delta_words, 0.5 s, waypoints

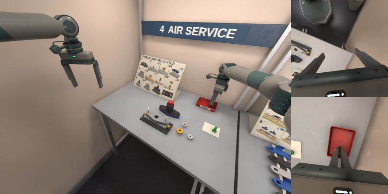R 488 512 605, 0 100 0, 55 0 83, 10. L -304 290 489, 0 100 0, -100 0 7, 128. Base. Camera 1402, 0 60 80, 100 0 0

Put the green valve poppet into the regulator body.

R right 0 tipaway 0 open 26 L right 0 tipaway 0 B500500500
